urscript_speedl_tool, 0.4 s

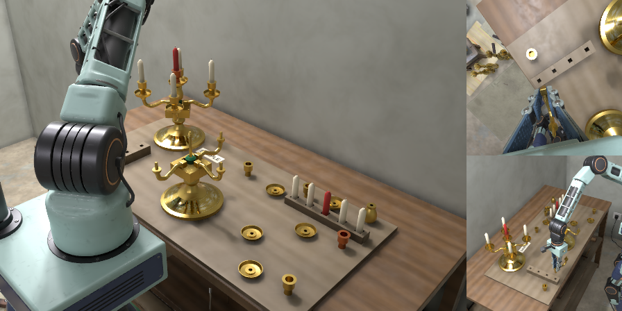R -368 693 1210, -4 100 4, 89 1 46, 15. Base. Camera 1613, 1 51 86, 100 -1 0

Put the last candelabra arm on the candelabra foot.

speedl(in_tool([-0.050, 0.048, -0.030, 0.01, -0.02, 0.73]), a=5)
rq_move(244)
set_base([0.000, 0.000, 0.000])
